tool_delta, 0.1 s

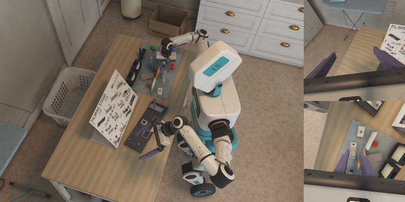R 115 1617 1347, -1 100 -2, -100 -1 5, 34. L -39 1390 666, -74 66 -15, -19 0 98, 128. Base. Camera 1780, 1 83 56, 100 -2 0

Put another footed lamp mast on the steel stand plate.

R479495500501498496500 L500500501500500500500 B500500500
